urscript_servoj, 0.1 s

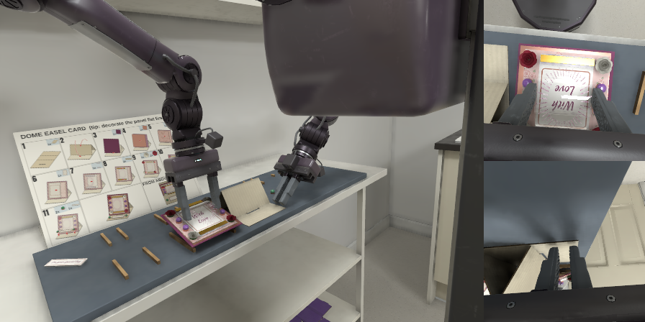R joints 75 68 -120 112 -21 19 37, 355 -133 938, -1 74 -67, -100 -1 0, 12. L joints 100 23 -122 107 -62 9 -8, 385 85 978, -15 0 -99, -1 100 0, 66. Torso joints 863. Base. Camera -128 386 1221, 75 -62 -24, -65 -75 -8
servoj([1.3115, 1.1795, -2.0931, 1.9462, -0.3741, 0.3264, 0.6425]) # right
rq_move(227) # right
servoj([1.7368, 0.4009, -2.1239, 1.8633, -1.0828, 0.1523, -0.1443]) # left
rq_move(102) # left
set_torso([0.863])
set_base([0.000, 0.000, 0.0000])

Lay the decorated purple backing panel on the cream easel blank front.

servoj([1.3206, 1.1518, -2.1350, 1.9233, -0.3342, 0.3278, 0.6469]) # right
servoj([1.7936, 0.4211, -2.1436, 2.0635, -1.0559, -0.1427, 0.0175]) # left
rq_move(107) # left
set_torso([0.862])
set_base([0.000, 0.000, -0.0001])
